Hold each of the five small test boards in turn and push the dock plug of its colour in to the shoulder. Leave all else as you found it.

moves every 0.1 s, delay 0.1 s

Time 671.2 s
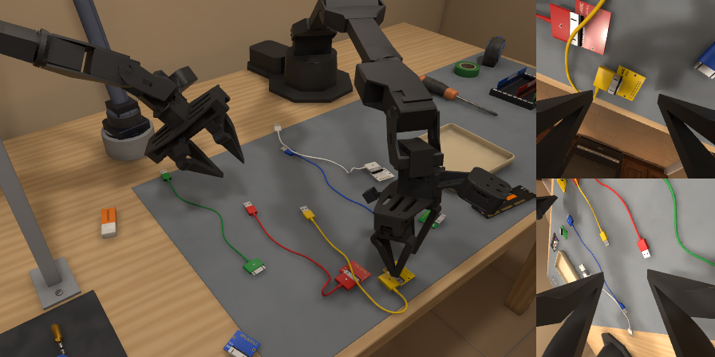C538 R485604397565576507424565499043 L547619357505597475562516577065

L496502491499518485500
L496504493500516486500
L496507494500514488500
L496505494499511490500
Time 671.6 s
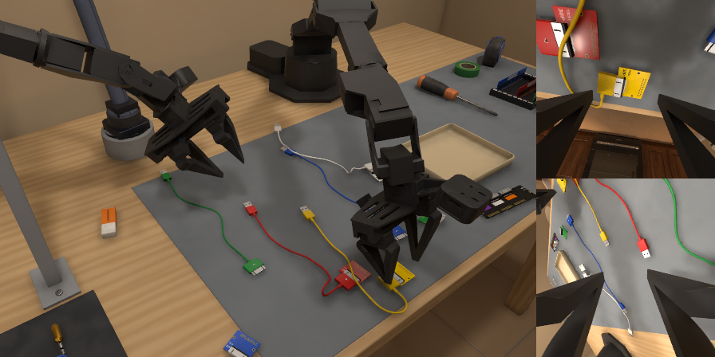C538 R485604397565576507424565499043 L546621355516595473577505563065

L497504495499508493500
L498504496
L499502497499503498500
hold
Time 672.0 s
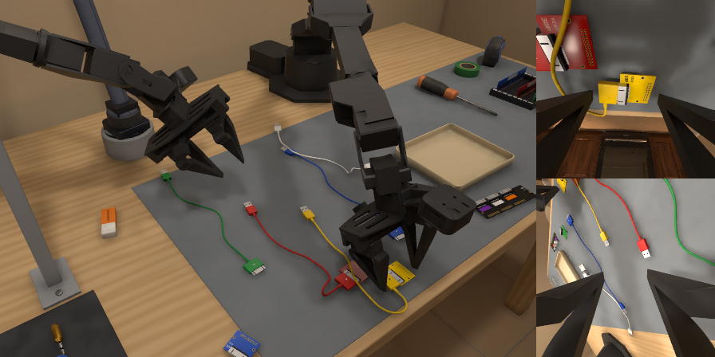C538 R485604397565576507424565499043 L545623354521594472583498555065

hold
L499498498499501499497
hold
L500498499499501499497
